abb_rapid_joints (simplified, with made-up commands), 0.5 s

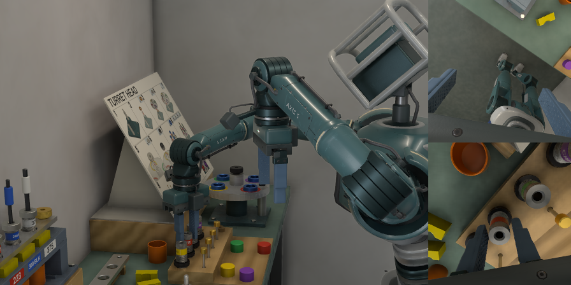R joints 99 6 -101 70 -79 84 -82, 514 13 1066, 1 0 -100, -58 -81 -1, 32. L joints 159 71 -116 118 129 -115 71, 279 320 1293, -1 0 -100, 34 -94 0, 110. Torso joints 482. Base. Camera 152 1551 1670, 18 -96 -23, -98 -18 -1
T_ROB_R: MoveAbsJ [98.9,6.3,-100.6,70.2,-78.6,83.8,-81.8], v10, fine, tool0;
T_ROB_R: g_MoveTo 32.2;
T_ROB_L: MoveAbsJ [159.3,71.0,-116.0,118.1,129.1,-115.2,70.7], v10, fine, tool0;
T_ROB_L: g_MoveTo 110.0;
Set_torso [481.7];
Set_base [0.0,0.0,0.0];

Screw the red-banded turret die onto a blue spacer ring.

T_ROB_R: MoveAbsJ [99.8,6.4,-100.1,70.1,-78.1,84.7,-81.8], v10, fine, tool0;
T_ROB_R: g_MoveTo 15.9;
T_ROB_L: MoveAbsJ [159.4,71.1,-116.0,118.2,129.1,-115.2,70.8], v10, fine, tool0;
